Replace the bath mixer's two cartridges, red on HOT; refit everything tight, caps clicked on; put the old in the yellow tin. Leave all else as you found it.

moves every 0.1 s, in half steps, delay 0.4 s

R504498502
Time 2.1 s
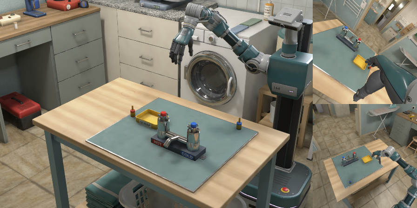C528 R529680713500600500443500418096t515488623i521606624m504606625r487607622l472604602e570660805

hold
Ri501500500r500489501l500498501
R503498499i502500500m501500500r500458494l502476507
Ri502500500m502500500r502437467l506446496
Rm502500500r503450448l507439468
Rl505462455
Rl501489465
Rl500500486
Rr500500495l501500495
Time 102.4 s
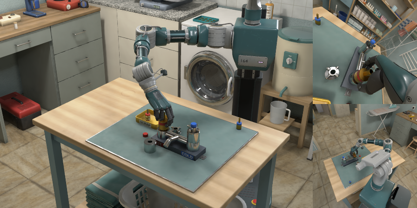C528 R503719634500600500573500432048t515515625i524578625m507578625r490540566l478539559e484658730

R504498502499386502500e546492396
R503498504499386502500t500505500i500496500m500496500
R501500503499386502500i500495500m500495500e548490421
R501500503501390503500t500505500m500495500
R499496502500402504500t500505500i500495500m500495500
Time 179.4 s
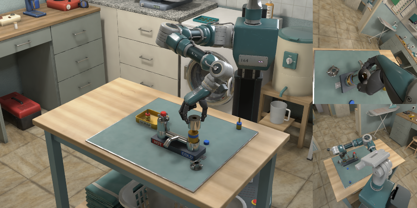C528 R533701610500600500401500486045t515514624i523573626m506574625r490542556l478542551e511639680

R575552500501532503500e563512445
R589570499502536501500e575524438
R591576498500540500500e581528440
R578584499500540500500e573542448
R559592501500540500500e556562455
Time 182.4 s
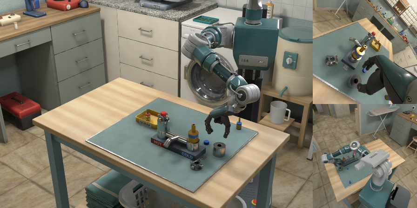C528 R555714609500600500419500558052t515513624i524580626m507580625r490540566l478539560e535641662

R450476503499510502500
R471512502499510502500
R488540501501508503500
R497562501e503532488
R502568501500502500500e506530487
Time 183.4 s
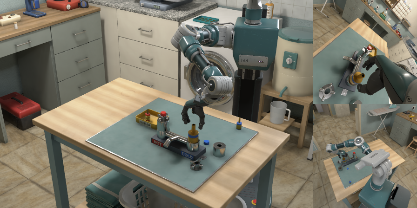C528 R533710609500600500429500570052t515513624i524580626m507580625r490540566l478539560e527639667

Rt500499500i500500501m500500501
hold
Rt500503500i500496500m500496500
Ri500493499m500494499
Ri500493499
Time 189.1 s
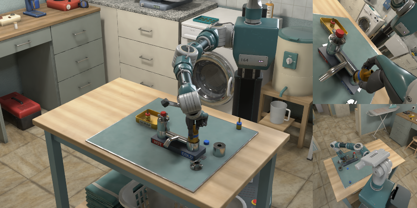C528 R532720610500600500531500595033t514523624i525571625m507572625r490543556l478542551e527660664

R503498504500504500500t500509498i499495499m499495498
R503498504500510500500t500499500i500501500m499500500
R503498504500520500500m500501500
R503498504500534500500t501499500i500502500m500501500
R503498504500562500500t501498500i500502500m500502500
R503498504500590500500t500495500i500504500m500504500
R503498504502608501500t500494500i499506500m500505500r500499502l500500503e421496556
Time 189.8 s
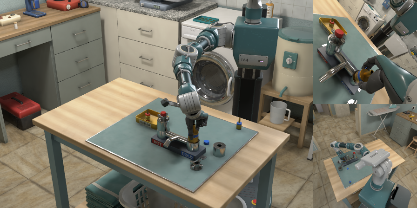C528 R532720610500600500535500594037t514522624i525572625m506574625r490543556l478542551e527660664

R502498505502614501500i499504500m500502500r500498506l501498505
R503496504500616500500t501498500r500498504l501498506
R503496504499616497500r500498506l500499503
R504496502501616498500i500499500r500499505l500500502
R504498502500614500500l500500502
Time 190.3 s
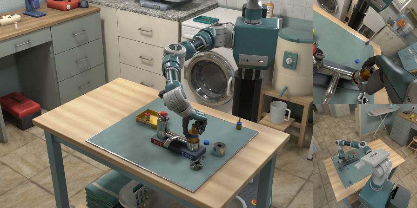C528 R532720610499600500590501544048t514516624i524579625m506579626r490542558l478542554e511660675

R506498501500608500500e457454573
R505500503498600499500r500500501l500499501
R504498502500590500500e486440540
R504500502500576500500l500499501
R503498499500568500500
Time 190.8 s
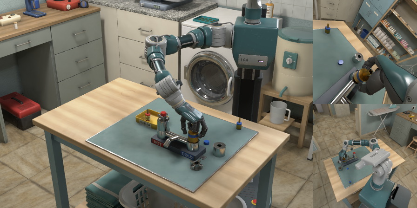C528 R533720610499600501587501450048t515515624i524578625m506579626r490540565l479540558e494656697

R504500502500564500500e507460503
R504500502500564500500e504480502
R504500502500564500500e497510501
R502500501500566500500e495530496
R502500501499572502500
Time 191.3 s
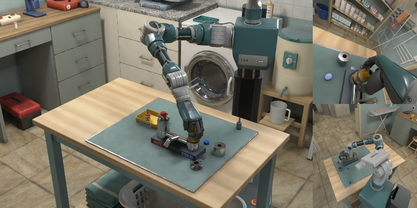C528 R533719610500600500538500408048t515515624i524578625m506579626r490540566l478539560e493643703

R502498501499586502500
R503498499499598502500
R503498499502608501500
R503500499502614501500e556494418
R504500502502616501500
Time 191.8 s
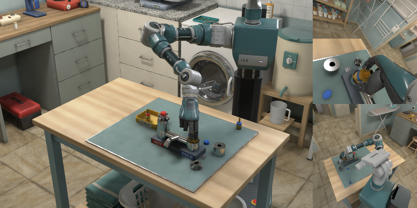C528 R533720610500600500487500401048t515515624i524578625m506579626r490540566l478539560e493646702

R504500502502616501500
R503498504502614501500e564514428
R501500503502614501500t500503500i500497500m500497500
R503498504502616501500t500505500i500495500m500494500e563526441
R503500504503614499500i500495500e565514446
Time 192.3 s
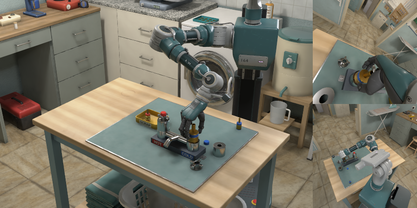C528 R533719609500600499408500460048t515515624i524578625m506579626r490540566l478539560e506646682

R504498502503602499500t500504500i500495500m500494500
R502498501502582501500t500504500i500495500m500494500
R503500504500544500500i500499500m500499499
R503500504500502500500t501504499i499497499m500497498
R504498502500448500500t501512498i499494499m500493498r500500498l501500498
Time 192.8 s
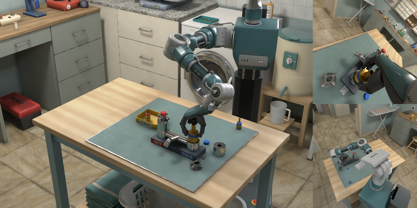C528 R532719609500600500415500552039t515519624i524573626m506573626r490540566l478539560e521650668

R504498502500406500500t501515497i499492498m500492498r500500497
R504498502497384501500t500514497l501501497e448464544
R502498501497380501500t499514497i499492498m500491497r500500497
R502498501498380499500t500517496i499491498m499491497r500500497l501500498
R502498501500382500500t500519496i499490498m499490497r500500497l500500498e435482569
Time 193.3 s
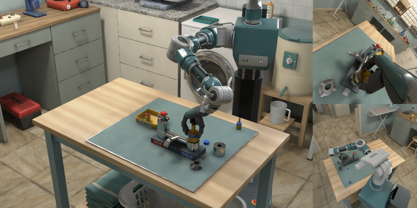C528 R533719609500600500409500542035t516521624i524571625m506572625r490540564l479539558e519650670

R502498501500382500500t500517496i499492498m500491497r500500497l500500498
R502498501499380502500t500519495i499491498m500491497r500500497l500500498e435498582
R501498503498380499500t500522495i499490498m500490497l500501498
R501496503498384499500r499501498l500501498e447508581
R499496502498398499500t500521495l500501498
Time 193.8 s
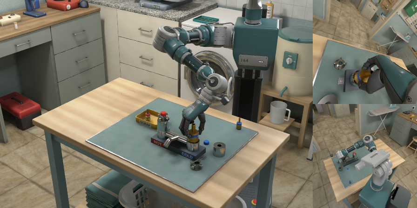C528 R533719609500600501417500444034t516521624i524570625m506571625r491540560l479540555e504643685

R500498500498412499500m500489497
R500498500499422497500r500501499l500501499
R500498500499426497500e491510515
R498498499498430499500
R498496499500432500500r500502499e493544501
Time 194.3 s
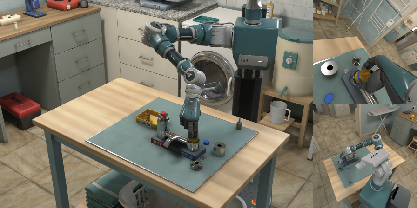C528 R534719610499600500496500400034t516522624i524570625m506571625r490541557l478541552e493645702

R500496500500428500500e494572495
R500496500499420497500e500580487
R499496502500414496500
R500496500501404498500
R500496500501392498500t498520494
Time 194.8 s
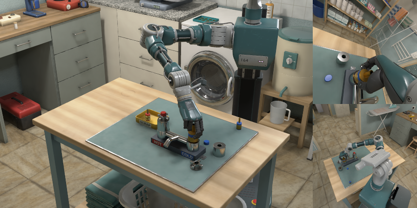C528 R533719610498600500554501416034t516522624i524570625m507571626r490543556l478542551e491653704

R500496500501382498500e563522403
R500496500501380498500
R502496501501380498500
R502498501501380498500e601498397
R502498501500380500500
